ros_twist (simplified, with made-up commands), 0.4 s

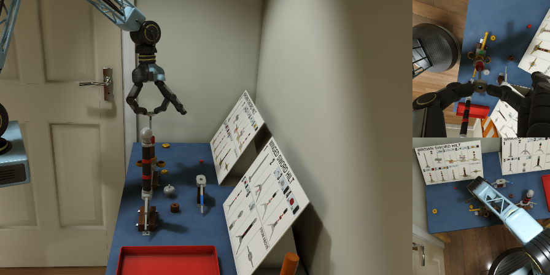R 602 29 285, 1 -16 -99, 98 -17 4, 23, tips 0 -26 158, 30 110 169, 0 20 160, -30 110 168. Camera 113 -1361 791, 42 82 -37, 90 -44 4

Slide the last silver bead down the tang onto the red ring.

twist: {linear: {x: 0.000, y: 0.000, z: -0.030}, angular: {x: 0.00, y: 0.00, z: 0.00}}
gripper: {position: 0.008}
thumb: {thumb_x: 0.000, thumb_y: 0.000, thumb_z: 0.000}
index: {index_x: 0.000, index_y: 0.000, index_z: 0.000}
middle: {middle_x: 0.000, middle_y: -0.002, middle_z: -0.002}
ring: {ring_x: 0.000, ring_y: 0.003, ring_z: -0.003}
